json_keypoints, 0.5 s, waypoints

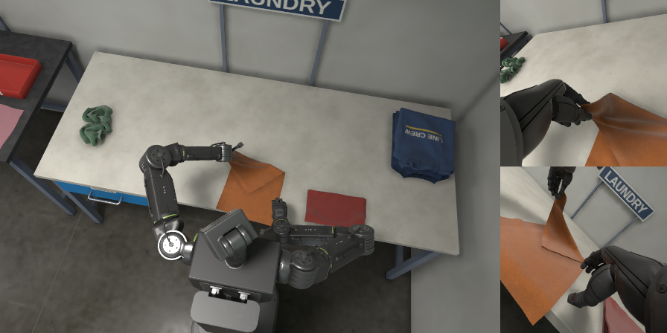R 383 -102 888, 34 7 -94, 92 20 34, 50, tips 13 8 105, 18 70 105, 3 71 105, -11 71 102, -24 72 92. L 578 145 939, 6 -32 -94, -65 -73 21, 0, tips 12 -36 105, 23 -42 106, 3 -38 104, -10 -38 102, -23 -40 92. Base. Camera -220 -70 2467, 45 6 -89, 18 -98 2
{"right": {"points": [342.5, -111.3, 1001.2, 350.9, -109.3, 876.5, 414.7, -95.5, 900.4], "thumb": [12.9, 8.3, 104.6], "index": [17.8, 70.3, 105.3], "middle": [3.3, 70.6, 105.2], "ring": [-10.6, 70.9, 102.2], "little": [-23.7, 72.3, 92.1]}, "left": {"points": [570.9, 184.2, 1052.1, 571.9, 138.0, 940.9, 584.9, 152.6, 936.8], "thumb": [12.1, -36.4, 105.3], "index": [23.1, -42.0, 105.5], "middle": [3.1, -37.8, 104.3], "ring": [-10.2, -38.0, 102.0], "little": [-23.2, -39.8, 91.8]}, "base": [0.0, 0.0, 0.000]}

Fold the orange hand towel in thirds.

{"right": {"points": [342.6, -111.1, 1001.2, 350.7, -109.0, 876.5, 415.0, -95.2, 900.6], "thumb": [13.0, 8.0, 104.6], "index": [17.7, 69.7, 105.3], "middle": [3.4, 70.0, 105.3], "ring": [-10.6, 70.2, 102.2], "little": [-23.6, 72.2, 92.1]}, "left": {"points": [570.1, 162.3, 1051.8, 571.0, 116.0, 940.7, 584.0, 130.5, 936.5], "thumb": [15.2, -57.2, 96.1], "index": [16.9, -30.8, 100.9], "middle": [3.7, -34.8, 102.8], "ring": [-10.2, -38.2, 101.7], "little": [-23.5, -40.4, 91.7]}, "base": [0.0, 19.9, -0.001]}
